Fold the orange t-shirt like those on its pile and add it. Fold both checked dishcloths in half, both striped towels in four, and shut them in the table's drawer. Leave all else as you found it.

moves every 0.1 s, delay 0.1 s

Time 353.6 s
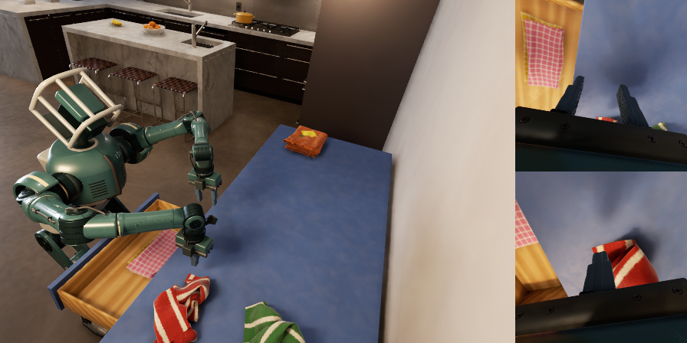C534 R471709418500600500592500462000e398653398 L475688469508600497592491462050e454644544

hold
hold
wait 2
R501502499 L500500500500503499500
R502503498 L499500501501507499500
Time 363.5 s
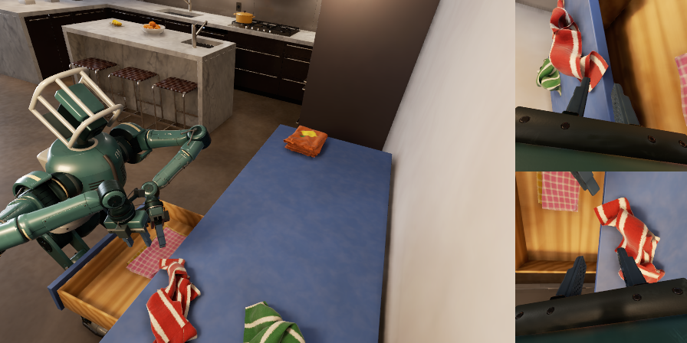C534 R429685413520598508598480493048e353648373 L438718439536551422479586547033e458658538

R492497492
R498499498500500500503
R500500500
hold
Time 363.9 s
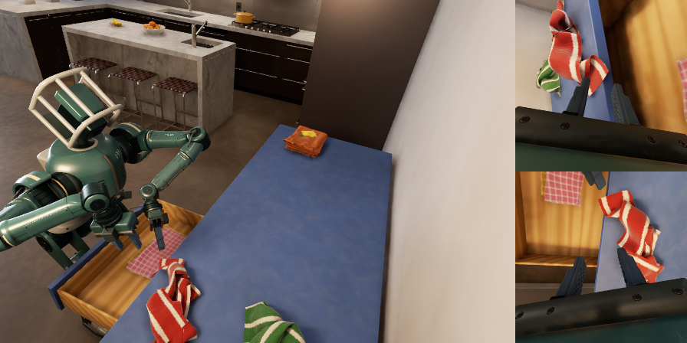C534 R425683408522597510597478496051e347650371 L438718437536551422479586547033e458659536

hold
hold
L498503500500499500500
L495507499500498500503
L493510497500498500500
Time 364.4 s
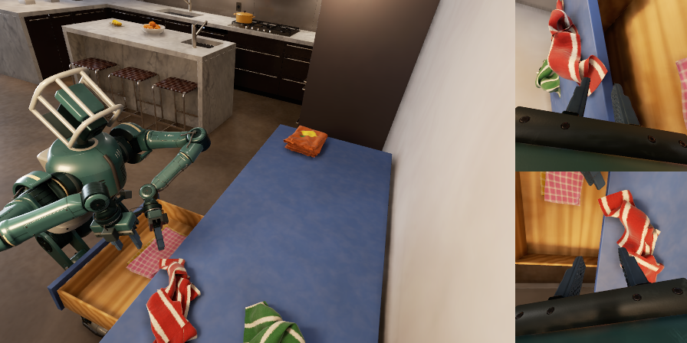C534 R425683408522597510597478496051e347650371 L437719438536551422478586547033e458659535

L494510496500497500500
L496510495500496500500
L498509494500495500500e498506485
L502507491500495500500e497505485
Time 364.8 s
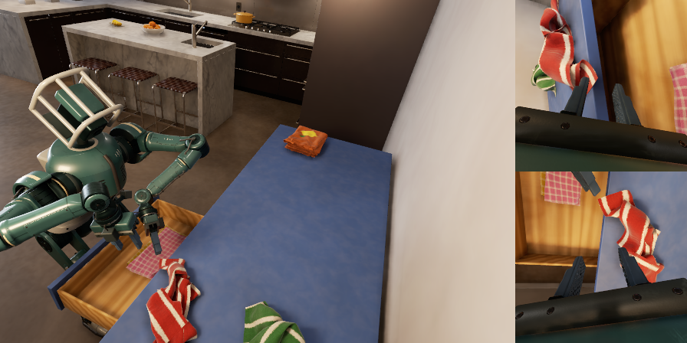C534 R425683408522597510597478496051e347650371 L435724436540551424476586545036e458664530

L505506489500495499500e497505486
L507503489500497500500e496503488
L508501489
L508500489500500500500
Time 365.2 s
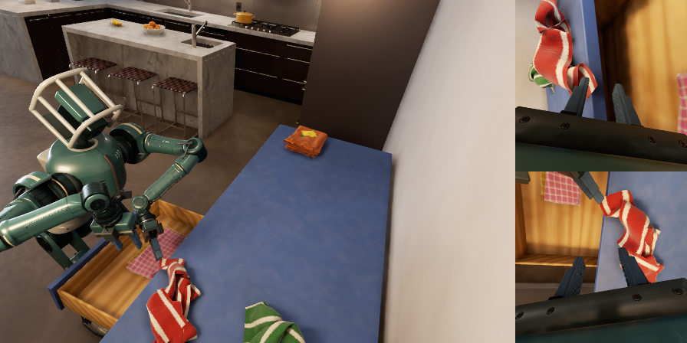C534 R425683408522597510597478496051e347650371 L437726431545551427473586544036e456666524

L508500489
L507499490
L505499493
L503499497
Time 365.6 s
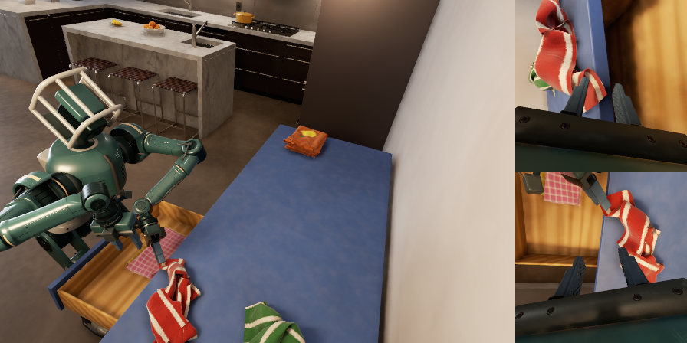C534 R425683408522597510597478496051e347650371 L440726426545551427473586544036e456666522

hold
hold
L500500500500500500495
hold
hold
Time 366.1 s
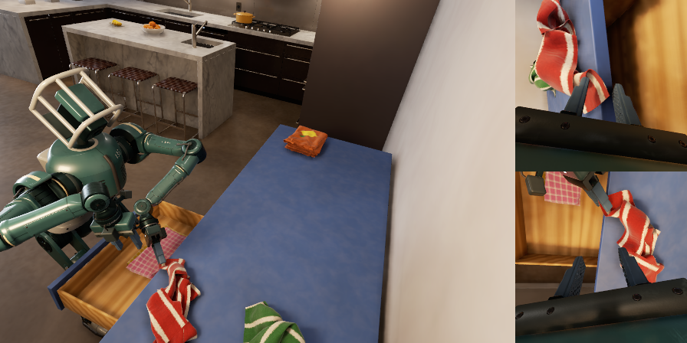C534 R425683408522597510597478496051e347650371 L441725426545551427473586544035e455666522

hold
L500500500500500500491
hold
L500499500
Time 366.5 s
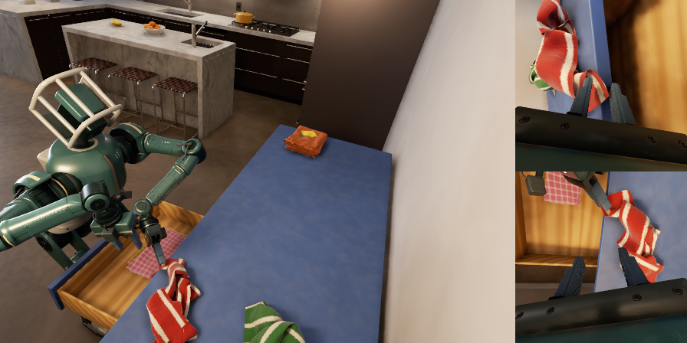C534 R425683408522597510597478496051e347650371 L441725426545551427473586544023e455666522

hold
L500500500500500500491
L500500500
hold
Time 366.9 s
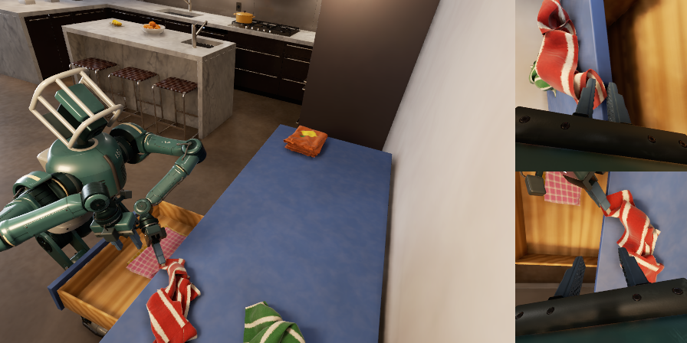C534 R425683408522597510597478496051e347650371 L441725426545551427473586544014e455666522

hold
L500499500500500500494
hold
hold
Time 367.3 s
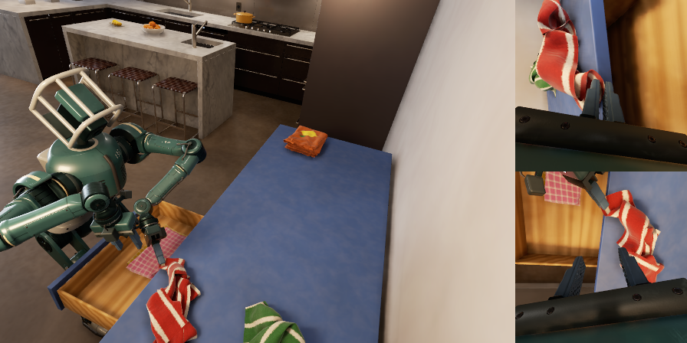C534 R425683408522597510597478496051e347650371 L441725426545551427473586544006e455666522

hold
hold
hold
L501500500
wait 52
L502494500
L502487500
L503480501500499499495
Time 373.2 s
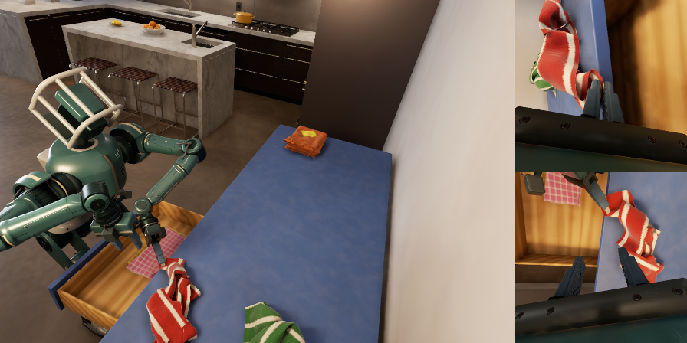C534 R425683408522597510597478496051e347650371 L441724426544552427473585544005e455665522

L502479501
L504476502e498480508
L505473502
L508469503500498501500
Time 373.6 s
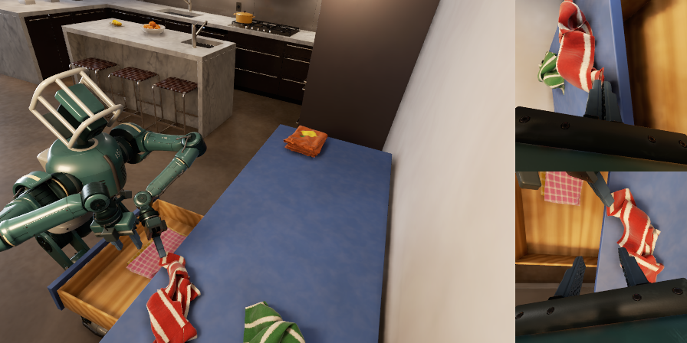C534 R425683408522597510597478496051e347650371 L442715426545552427473586544002e455658525

L512467505501497501500
L515465506501497501500
L519464507501496501500e494476517
L521464509501496501500e493476518
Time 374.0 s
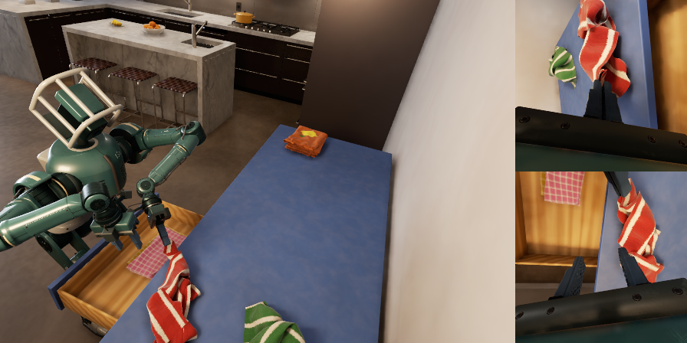C534 R425683408522597510597478496051e347650371 L447700428547553429471585544002e454648531

L521464510501497500500
L523464512501497500500
L522465513501496501500
L520466514501496501500
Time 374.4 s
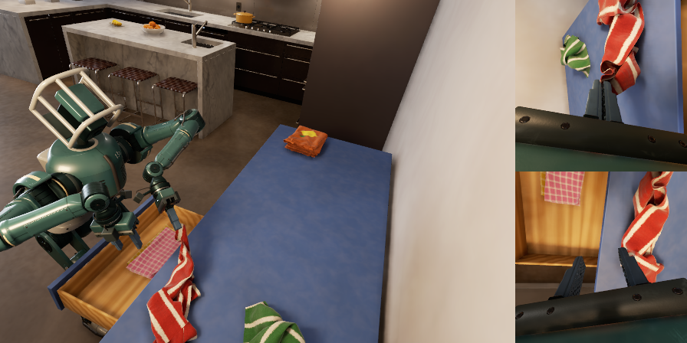C534 R425683408522597510597478496051e347650371 L457684432550554433468584544002e451639540

L519467515501496501500
L517466517500496500500e492487518
L515466519500495500500e491486517
L514467520500494500500
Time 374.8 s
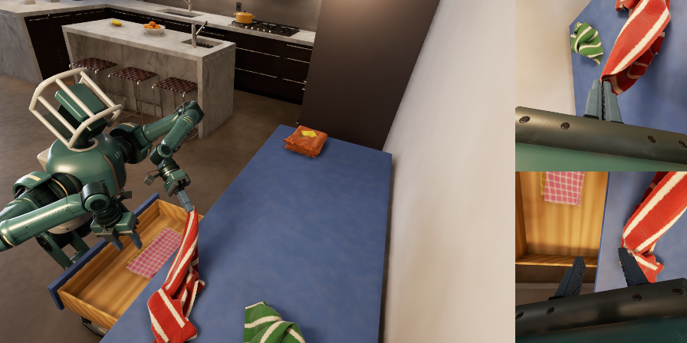C534 R425683408522597510597478496051e347650371 L465669439554555436464583542002e449634548

L516467521500494500500
L516468521500494499500
L516468522500494499500
L516468523499494500500
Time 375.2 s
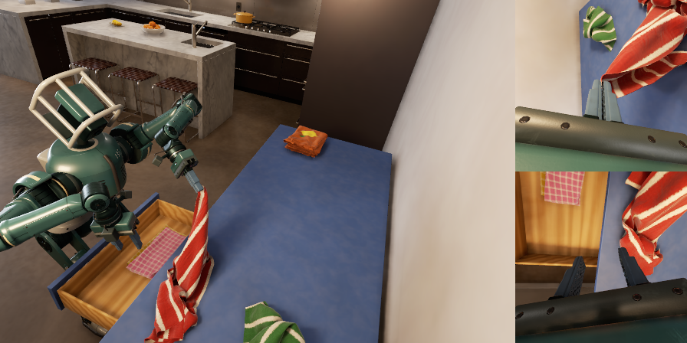C534 R425683408522597510597478496051e347650371 L472654448559555441461584539002e446630555

L516468523499494500500
L516469524500494499500
L516469525500494499500e491493512
L515471525500494500500e492494511
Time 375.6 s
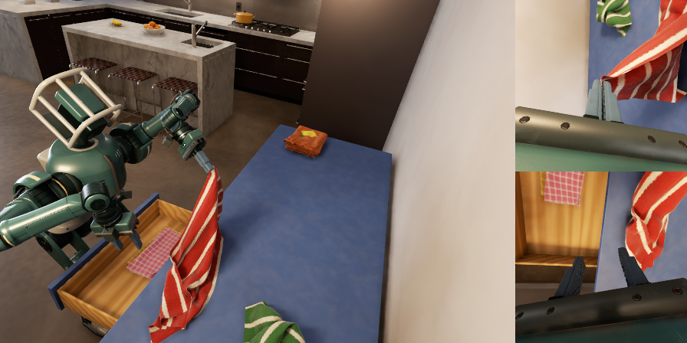C534 R425683408522597510597478496051e347650371 L480640458564554446459584535002e444628561

L514474523500495500500e494495509
L513477521499496499500
L511479519499496499500
L510482517500496500500
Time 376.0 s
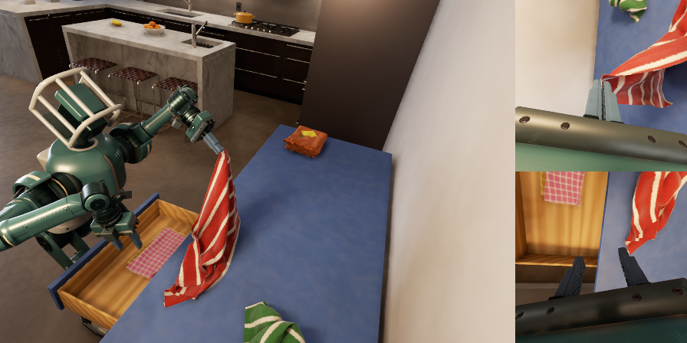C534 R425683408522597510597478496051e347650371 L486628468569553450457585531002e441625565

L509485515500496500500
L507488513
L505490511500498499500
L503494506
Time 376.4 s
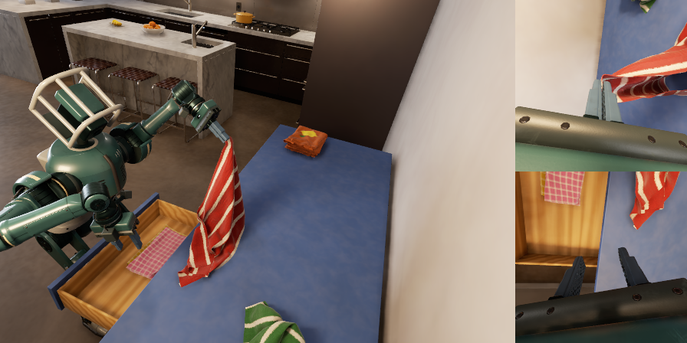C534 R425683408522597510597478496051e347650371 L490622475571553454455585529002e440625567

hold
hold
hold
hold
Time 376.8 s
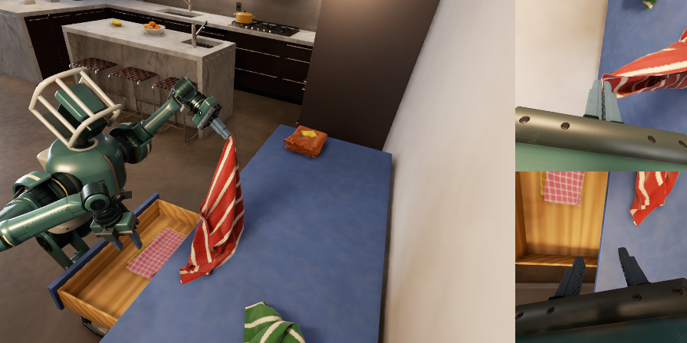C534 R425683408522597510597478496051e347650371 L491620476572553455456585528002e439624567

hold
hold
hold
hold
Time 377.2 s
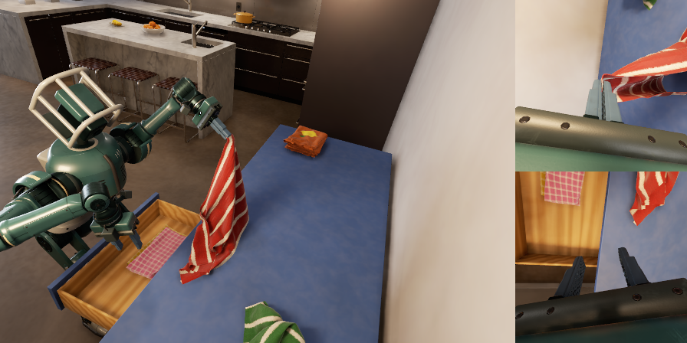C534 R425683408522597510597478496051e347650371 L491620476572553455456585528002e439624567

hold
hold
hold
hold
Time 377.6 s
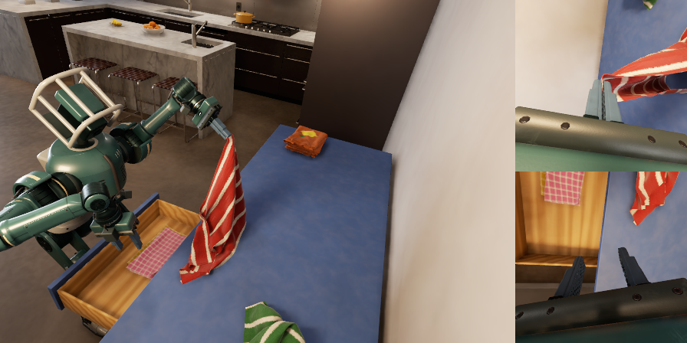C534 R425683408522597510597478496051e347650371 L491620476572553455456585528002e439624567

hold
hold
hold
hold
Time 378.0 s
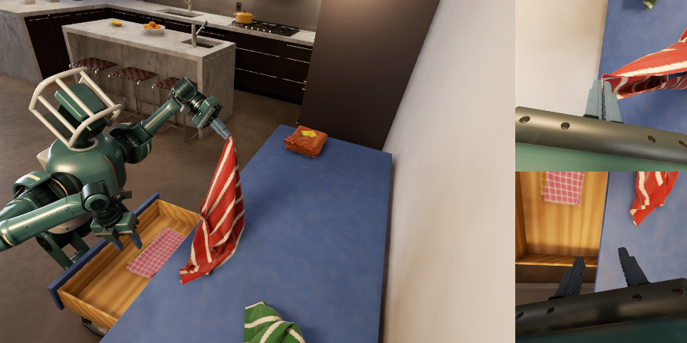C534 R425683408522597510597478496051e347650371 L491620476572553455456585528002e439624567

hold
hold
hold
hold
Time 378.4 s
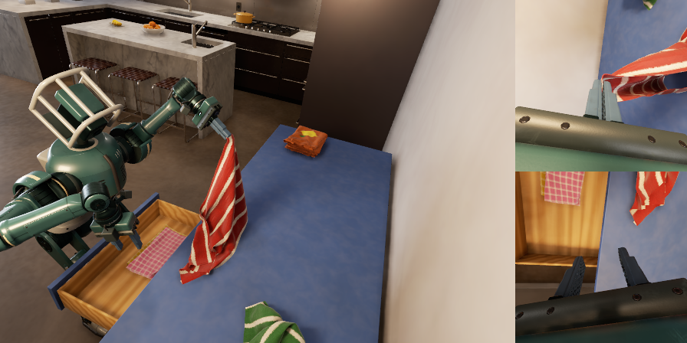C534 R425683408522597510597478496051e347650371 L491620476572553455456585528002e439624567

hold
hold
hold
hold
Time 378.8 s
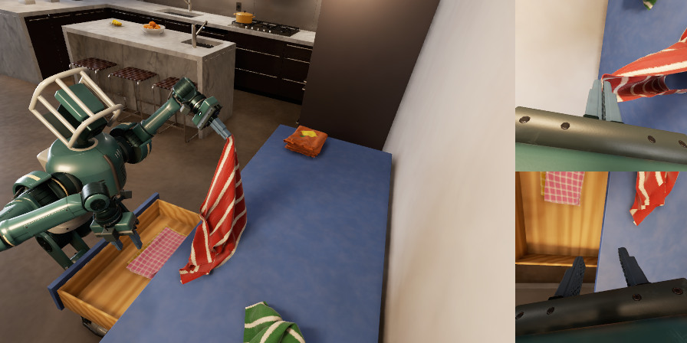C534 R425683408522597510597478496051e347650371 L491620476572553455456585528002e439624567

hold
hold
hold
hold
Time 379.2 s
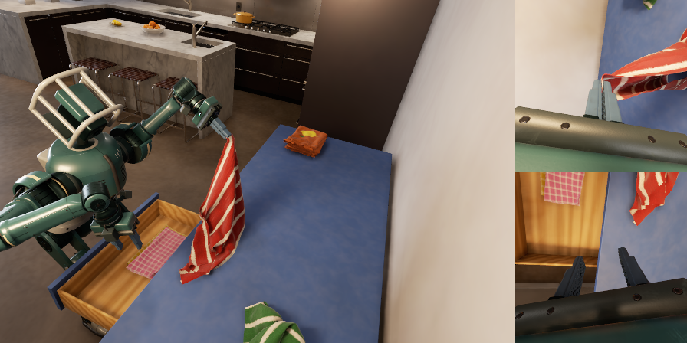C534 R425683408522597510597478496051e347650371 L491620476572553455456585528002e439624567

hold
hold
hold
hold
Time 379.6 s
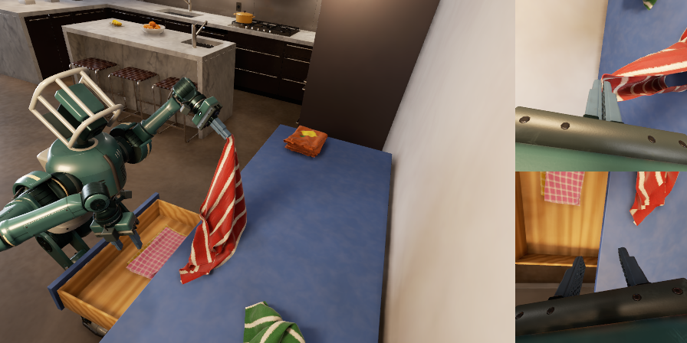C534 R425683408522597510597478496051e347650371 L491620476572553455456585528002e439624567

hold
hold
R502499505501501498500 L500499500
R503499510502504496500 L500497500
